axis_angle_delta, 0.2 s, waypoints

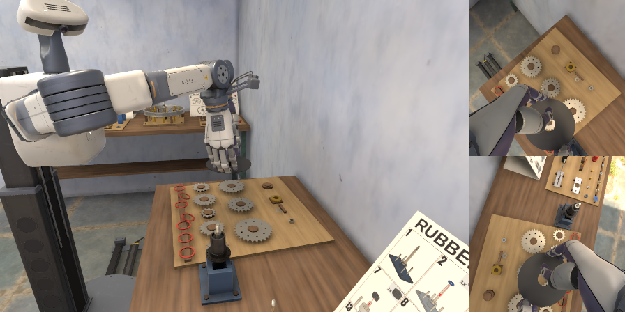R 572 -220 252, 32 57 -76, -17 -75 -64, 32, tips 23 57 117, 21 100 126, 5 108 125, -13 106 121, -28 102 103. L 586 -161 250, 9 -70 -70, -10 -71 70, 31, tips 24 -58 116, 21 -99 126, 5 -107 125, -13 -107 121, -28 -102 103. Base. Camera 472 -955 526, 13 92 -36, 99 -14 0

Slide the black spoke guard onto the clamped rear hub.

right position: 0.0 -0.4 -0.1; rotation: 0.98 -0.17 -0.07 1.1; gripper: 2.9; thumb: 0.0 0.0 0.0; index: 0.0 0.3 -0.1; middle: -0.1 -0.7 0.1; ring: 0.0 -0.3 0.1
left position: -0.2 -0.9 -0.1; rotation: -0.89 0.44 0.12 0.4; gripper: 2.9; thumb: 0.0 0.0 0.0; index: 0.0 -0.3 -0.1; middle: 0.0 0.5 0.1; ring: 0.0 0.3 0.1
base: 0.1 -3.5 -3.7
